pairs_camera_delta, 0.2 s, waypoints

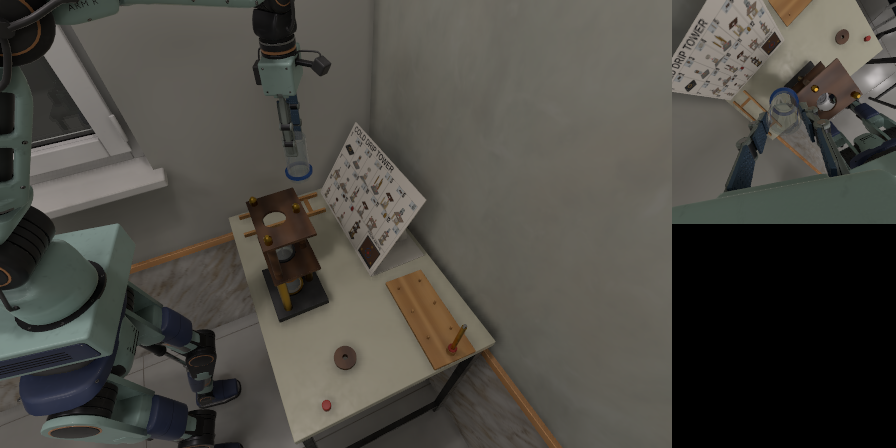R -93 -187 731, 5 66 75, -9 75 -66, 52. Base. Camera 874, -4 -67 -74

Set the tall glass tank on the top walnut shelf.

position x=-27 y=+31 z=-39 rotation rx=-0.4 ry=-5.4 rz=-5.3 grip=-9
